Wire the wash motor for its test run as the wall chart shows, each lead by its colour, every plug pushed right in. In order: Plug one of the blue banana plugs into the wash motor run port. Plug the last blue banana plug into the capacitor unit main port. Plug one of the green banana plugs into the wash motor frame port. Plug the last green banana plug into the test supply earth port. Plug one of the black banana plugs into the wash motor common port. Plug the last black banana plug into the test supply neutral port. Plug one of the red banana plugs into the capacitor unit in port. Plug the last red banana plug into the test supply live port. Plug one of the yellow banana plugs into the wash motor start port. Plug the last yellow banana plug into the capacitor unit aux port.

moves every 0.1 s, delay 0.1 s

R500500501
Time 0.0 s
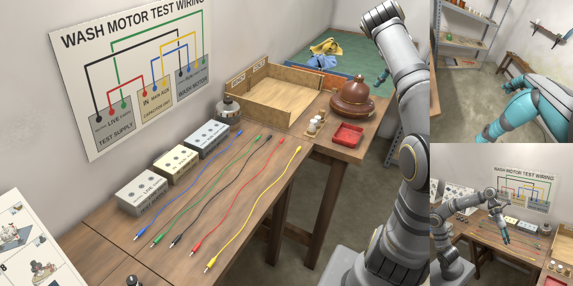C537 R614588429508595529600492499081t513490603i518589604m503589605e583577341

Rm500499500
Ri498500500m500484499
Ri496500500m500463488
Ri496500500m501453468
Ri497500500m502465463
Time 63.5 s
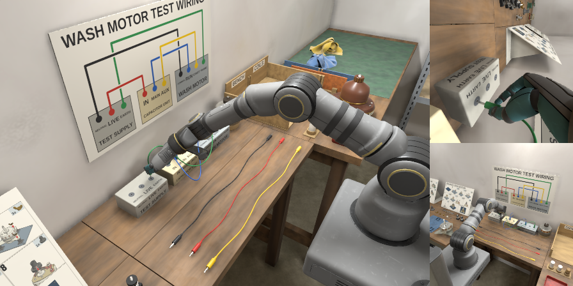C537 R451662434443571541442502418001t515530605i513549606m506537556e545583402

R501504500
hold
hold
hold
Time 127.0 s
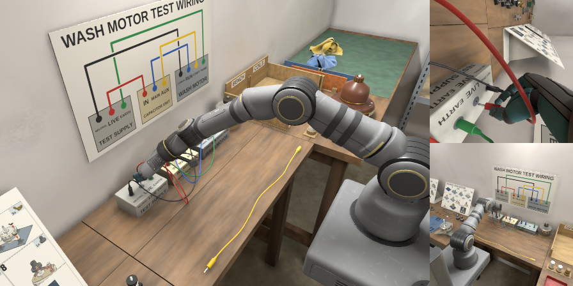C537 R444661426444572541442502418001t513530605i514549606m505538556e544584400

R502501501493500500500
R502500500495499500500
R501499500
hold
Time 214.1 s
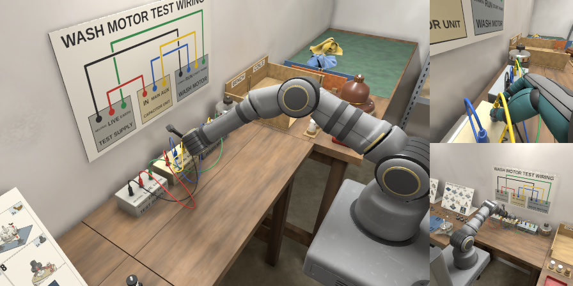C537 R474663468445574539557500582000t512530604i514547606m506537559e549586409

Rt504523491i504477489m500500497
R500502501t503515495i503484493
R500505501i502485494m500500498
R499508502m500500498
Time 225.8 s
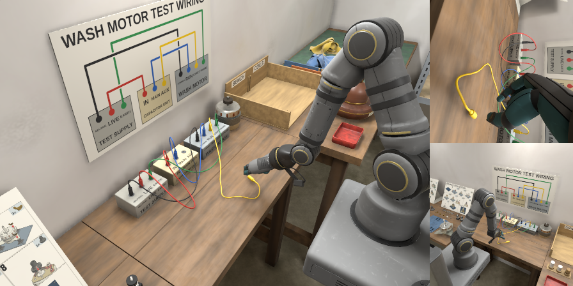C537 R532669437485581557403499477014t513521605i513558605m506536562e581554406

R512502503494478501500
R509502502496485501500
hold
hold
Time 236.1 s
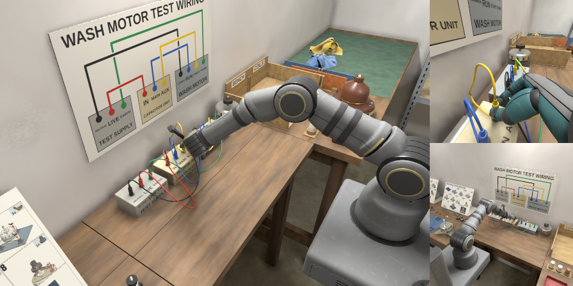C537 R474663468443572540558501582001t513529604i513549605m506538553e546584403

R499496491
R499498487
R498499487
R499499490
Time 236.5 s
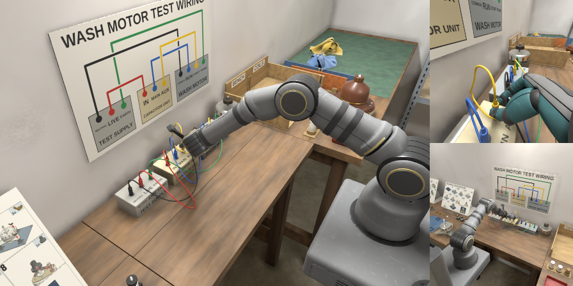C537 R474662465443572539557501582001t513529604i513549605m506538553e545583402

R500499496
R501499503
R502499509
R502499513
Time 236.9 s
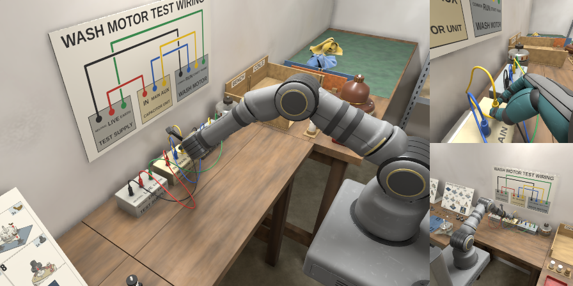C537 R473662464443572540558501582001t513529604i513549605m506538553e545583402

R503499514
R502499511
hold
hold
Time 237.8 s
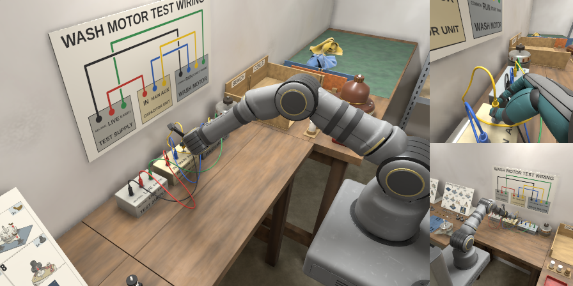C537 R474662469443572540558501582001t513529604i513549605m506538553e546584404

hold
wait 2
R500501500
R500502500
R500504499
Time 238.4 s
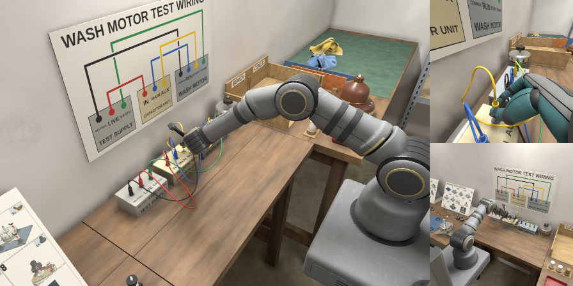C537 R474662469443572540558501582001t513529604i513549605m506538553e546584404

R501505500
hold
hold
hold
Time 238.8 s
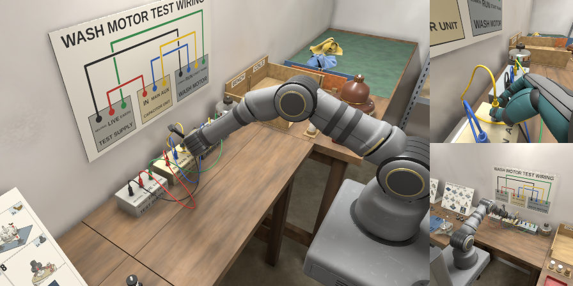C537 R474663469443572540558501582001t513529604i513549605m506538553e546585404

R500500500
hold
hold
Rt501515494i503485494m500500501
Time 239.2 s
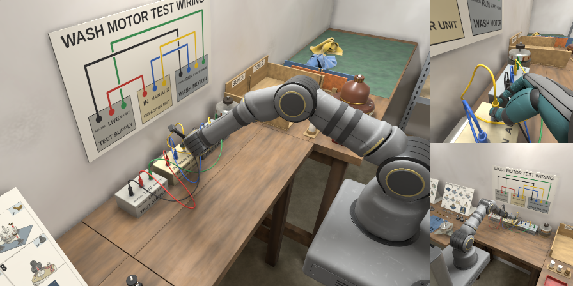C537 R474663469443572540558501582001t513529604i513549605m506538553e546585404

R499500499t502524489i504477489
R499503499t503527487i505475487
R499505499i504475486
R500509500m500500499
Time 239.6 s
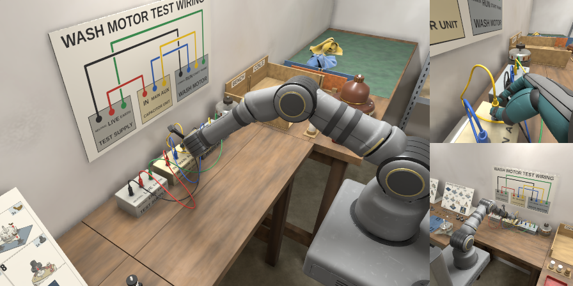C537 R474664468443572540558501582000t513531604i514549605m506538553e545585404

R500511500i505474486
R499513500
R499513500
hold
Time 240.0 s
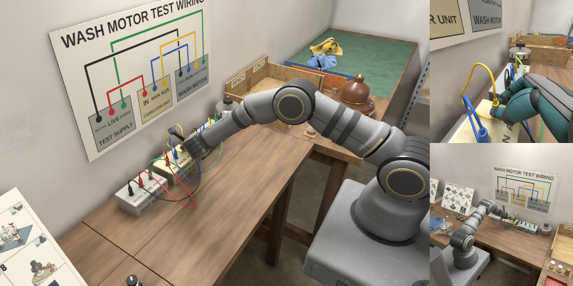C537 R474666469442571540558501582000t514531604i514548604m506538553e545587404

hold
hold
hold
R500503500i505475487
R500500501t501518492i503482492m500500502
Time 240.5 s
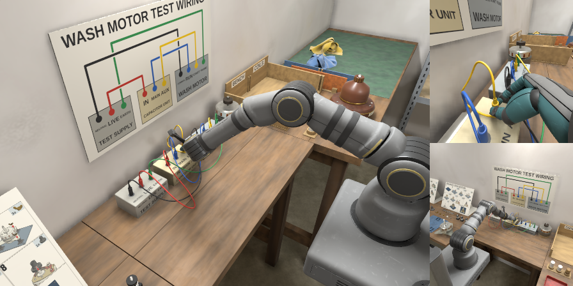C537 R474667469442571540558501582000t514531604i514548605m506538553e544588404

Rt500503498i501497498m499499506
R501499501t499492501i499508501m499500506
R505494498t499491501i498510501m500499507
R511486493t499490501i498510501
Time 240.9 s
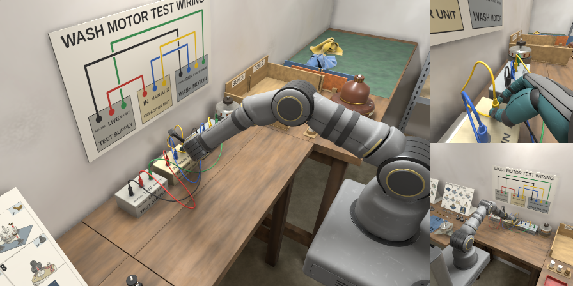C537 R474667468443572540558501582008t513525604i513554605m505537559e545587404

R521473487t499495500i499504500
R529462481t500499500m500500501
R536454477i500499500
R540448474
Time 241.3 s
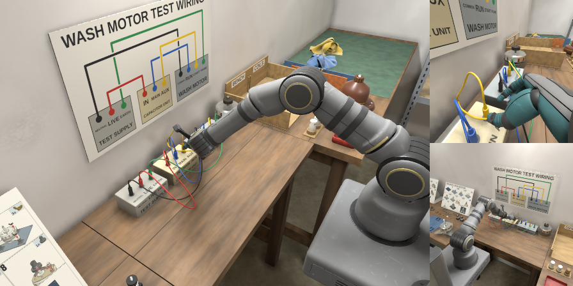C537 R481658464442571540557501582014t513521604i512558605m506536562e550574401

R543445472
R544444472
R543446473
R540450475
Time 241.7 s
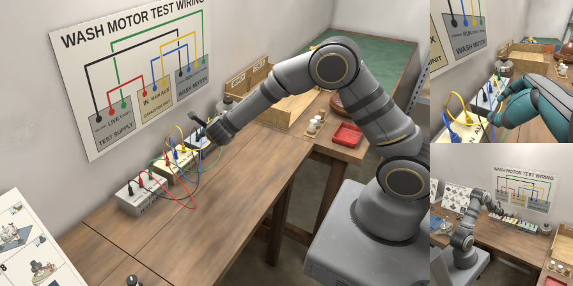C537 R493641455442571540557501582014t513521604i512558605m506536562e562557394

R532459479
R524470484
R515482491
hold
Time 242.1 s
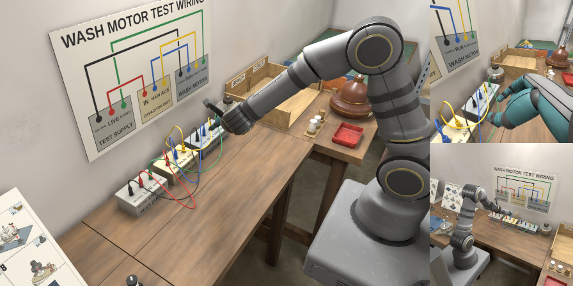C537 R502630449442571540557501582014t513521604i512558605m506536562e572549387

R503496499
hold
hold
hold
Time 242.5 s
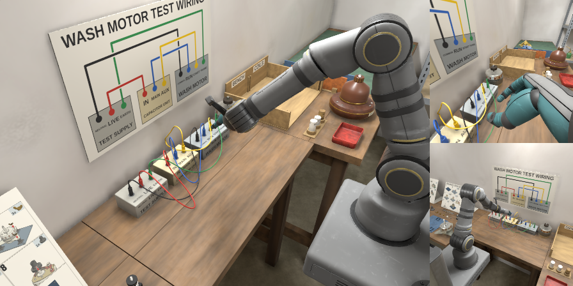C537 R502629449443572540558501582014t513521604i512558605m506536562e573548386

hold
hold
hold
hold
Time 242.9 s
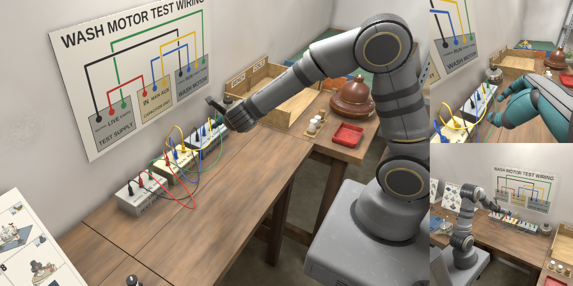C537 R502629449443572540558501582014t513521604i512558605m506536562e573548386

hold
hold
hold
hold
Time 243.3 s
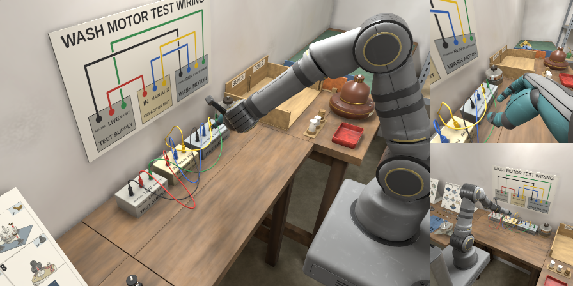C537 R502629449443572540558501582014t513521604i512558605m506536562e573548386

done
